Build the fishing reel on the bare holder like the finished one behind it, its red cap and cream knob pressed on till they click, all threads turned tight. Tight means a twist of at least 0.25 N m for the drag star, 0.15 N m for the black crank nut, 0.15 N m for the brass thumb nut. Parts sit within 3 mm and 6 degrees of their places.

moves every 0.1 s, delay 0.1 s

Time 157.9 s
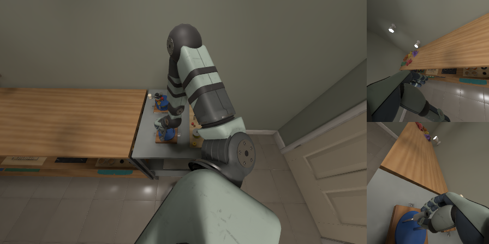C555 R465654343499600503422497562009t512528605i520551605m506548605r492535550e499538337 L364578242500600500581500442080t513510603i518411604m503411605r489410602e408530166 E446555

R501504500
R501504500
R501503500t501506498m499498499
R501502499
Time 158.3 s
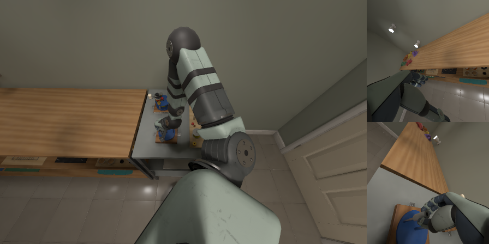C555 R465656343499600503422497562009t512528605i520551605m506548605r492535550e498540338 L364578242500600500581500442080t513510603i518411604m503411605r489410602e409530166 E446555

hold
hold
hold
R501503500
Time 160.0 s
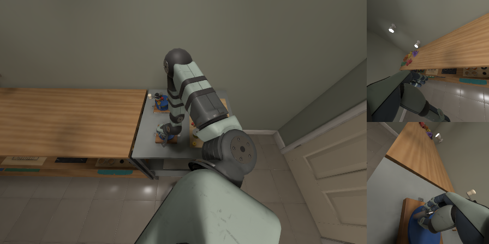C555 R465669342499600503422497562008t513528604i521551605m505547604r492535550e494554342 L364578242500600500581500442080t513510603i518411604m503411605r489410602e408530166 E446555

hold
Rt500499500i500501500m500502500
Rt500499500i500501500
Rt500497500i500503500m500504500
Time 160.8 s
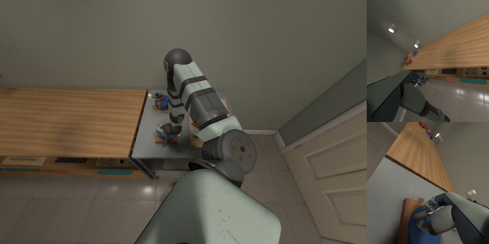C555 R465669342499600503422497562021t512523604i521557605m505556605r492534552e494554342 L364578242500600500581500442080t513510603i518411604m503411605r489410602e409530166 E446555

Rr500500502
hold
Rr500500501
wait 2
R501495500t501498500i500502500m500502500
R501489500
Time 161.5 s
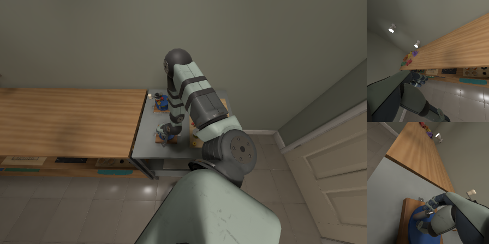C555 R465669342499600503422497562024t512521604i520558605m505558605r492534555e494554342 L364578242500600500581500442080t513510603i518411604m503411605r489410602e409530166 E446555

R501478499
R502468499t500499500
R507464503
R515466508
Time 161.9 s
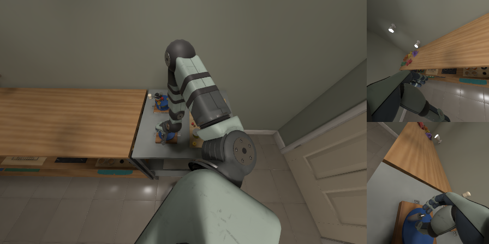C555 R465661342498600503422497562028t513519604i520560605m506560606r492534555e497546340 L364578242500600500581500442080t513510603i518411604m503411605r489410602e409530166 E446555

R527477516
R538489523499500500500
R545499527
R546503529
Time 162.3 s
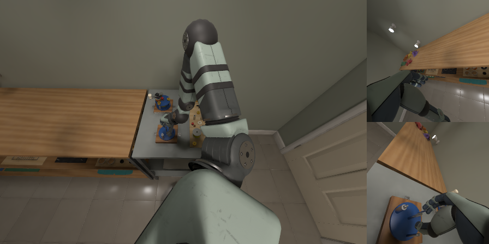C555 R476651349499600502422498563028t513519604i520560605m506560606r492534555e512537341 L364578242500600500581500442080t513510603i518411604m503411605r489410602e409530167 E446555

R546506528
R545508527500500499500
R545510527
R545511527
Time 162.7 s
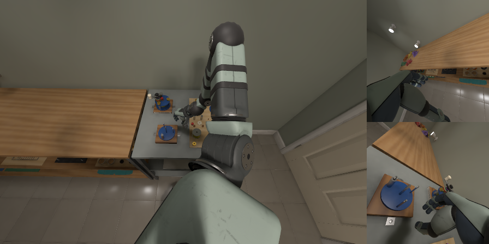C555 R494654360499600502422498562028t513519604i520560605m506560606r492534555e528539343 L363578242500600500581500442080t513510603i518411604m503411605r489410602e408530166 E446555

R546512527e526515503
R546512527499500500500
R545511527
R543512526
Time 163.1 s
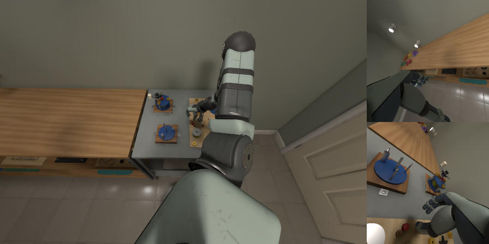C555 R513658372499600501422499562028t513519604i520560605m506560606r492534555e539545344 L363578242500600500582500442080t513510603i518411604m503411605r489410602e408530166 E446555

R537514522
R529515517
R518514510
R508511504
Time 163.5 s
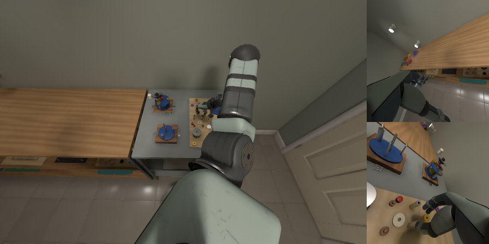C555 R528664382500600500422500562028t513519604i520560605m506560606r492534555e547554345 L363578242500600500581500442080t513510603i518411604m503411605r489410602e408530166 E446555

hold
hold
hold
hold
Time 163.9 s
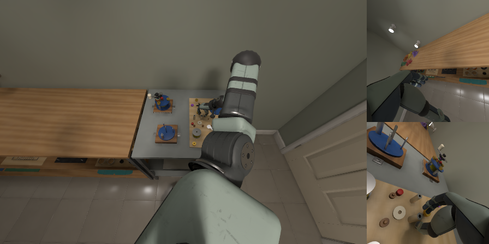C555 R530667383500600500422499562028t513519604i520560605m506560606r492534555e549557346 L363578242500600500581500442080t513510603i518411604m503411605r489410602e408530166 E446555

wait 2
R500500498
R499499498
hold
R500499498
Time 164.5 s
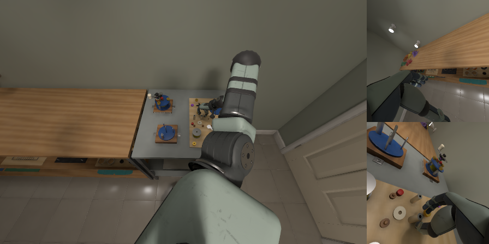C555 R530668383500600501422499562028t513519604i520560605m505560606r492534555e549557346 L363578242500600500581500442080t513510603i518411604m503411605r489410602e408530166 E446555

hold
hold
hold
R500499499
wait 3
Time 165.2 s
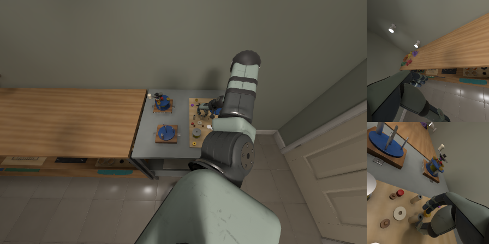C555 R530668383500600501422499562028t513519604i520560605m505560606r492534555e549557346 L363578242500600500581500442080t513510603i518411604m503411605r489410602e408530166 E446555

R500501499
R500504499
R501509499
R501512498
R500511498
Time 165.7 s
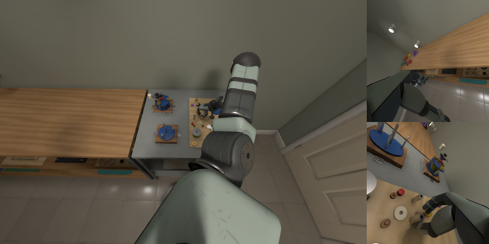C555 R530670383500600501422499562028t513519604i520560605m506560606r492534555e550559346 L363578242500600500581500442080t513510603i518411604m503411605r489410602e408530166 E446555

R500508499
hold
R500500499500501500500
hold
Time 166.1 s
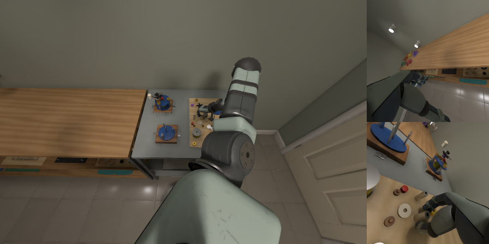C555 R530674383500600500422500562028t513519604i520560605m505560606r492534555e552563346 L363578242500600500581500442080t513510603i518411604m503411605r489410602e408530166 E446555

hold
Rt500502500i500498500m500498500
Rt500505500i500495500m500494500
hold
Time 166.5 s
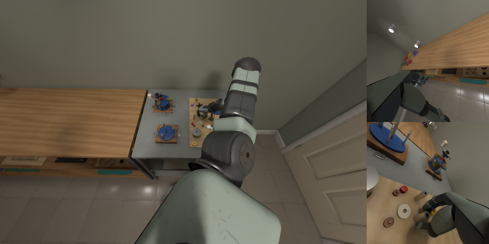C555 R530673383500600500422500563026t513520604i520559605m505558606r492534555e552563346 L363578242500600500582500442080t513510603i518411604m503411605r489410602e408530166 E446555

Rt500504500i500495500m500494500
Rt500504500i500495500m500494500
Ri500495500m500494500
Rt500504500i500495500m500494500
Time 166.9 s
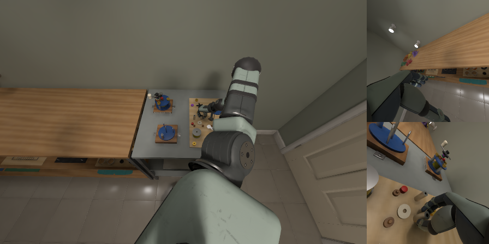C555 R530673383500600500422500563014t513525604i520552605m506551606r492534555e552563346 L363578242500600500581500442080t513510603i518411604m503411605r489410602e408530166 E446555

Rt500504500i500495500m500494500
Rt500501500i500497500m500498499
Rt500505498i499498499m500497498r500500499
Rt500507498r500500498
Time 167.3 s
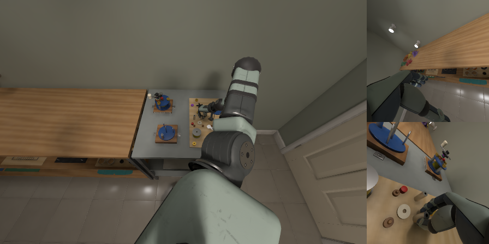C555 R530673383500600500422499563010t513525605i520549606m506547606r492534555e552563346 L363578242500600500581500442080t513510603i518411604m503411605r489410602e408530166 E446555

Rt500509498i499497499m499496499r500500497
Ri500496499
Rt500507498r500500498
Rm500496498r500500498
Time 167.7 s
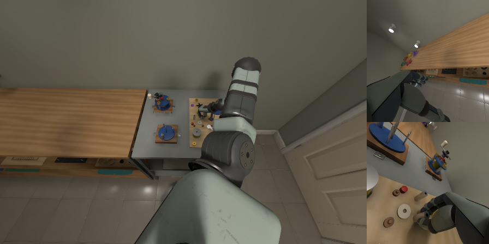C555 R530673383500600500422500563009t513527605i520549606m505547606r492534552e552563346 L363578242500600500581500442080t513510603i518411604m503411605r489410602e408530166 E446555

hold
R500495498t500505499i499497499r500501499
R500488498
R497476498500499500500
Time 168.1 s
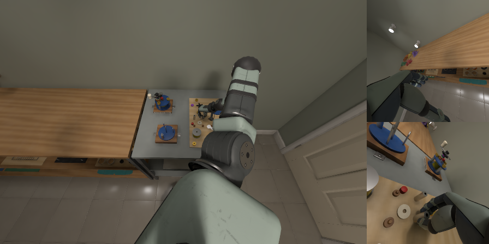C555 R530672383500600500422499563009t513526605i520549606m505547606r492534550e551562346 L363578242500600500581500442080t513510603i518411604m503411605r489410602e408530166 E446555

R491467496
R477467492500499500500e480467497
R463472487500498500500
R454478484500497500500
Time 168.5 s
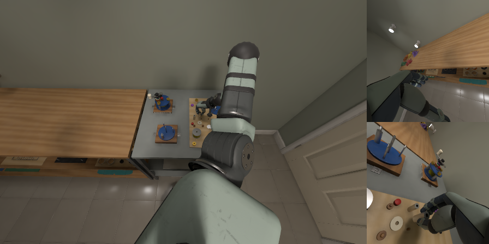C555 R523660381500600500421500562009t513526605i520549606m505547606r492535550e544551345 L363578242500600500582500442080t513510603i518411604m503411605r489410602e408530166 E446555

R449482483500497500500
R448483482500497500500
R448483482500497500500
R448485482500497500500
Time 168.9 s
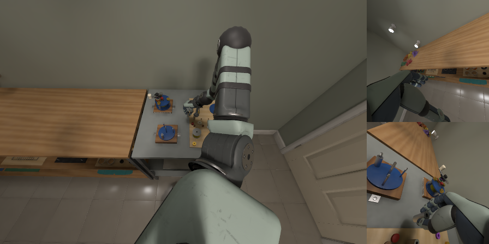C555 R502653374500600500419500558009t513526605i520549606m505547606r492535550e533541344 L363578242500600500582500442080t513510603i518411604m503411605r489410602e408530166 E446555

R447487482500497500500
R446490482500496501500
R448494483500496501500
R453499484500497500500
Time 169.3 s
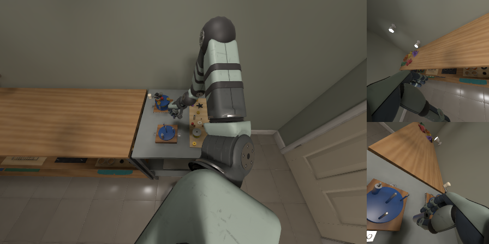C555 R480648367499600500416499554009t513526605i520549606m505547606r492535550e520536341 L364578242500600500582500442080t513510603i518411604m503411605r489410602e408530166 E446555

R460503487500498500500
R474507491
R489508495
R498505498
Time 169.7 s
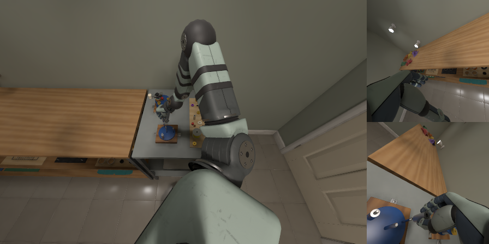C555 R466651362500600500415500552009t513526605i520549606m505547606r492535550e509537340 L364578242500600500581500442080t513510603i518411604m503411605r489410602e409530166 E446555

hold
hold
Rt500507498m500498499
hold
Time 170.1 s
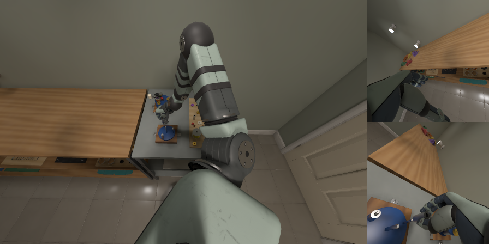C555 R465651362499600500415499552009t513526605i520549606m505547606r492535550e507538340 L364578242500600500581500442080t513510603i518411604m503411605r489410602e408530166 E446555

hold
hold
R502499500
hold
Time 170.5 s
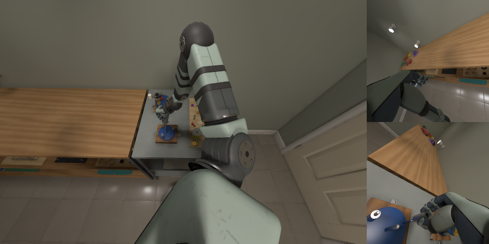C555 R465651362499600500415499552009t513527605i520549606m505547606r492535550e507538340 L364578242500600500581500442080t513510603i518411604m503411605r489410602e409530166 E446555

hold
hold
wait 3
R501501500501499501500
R501502500502499501500
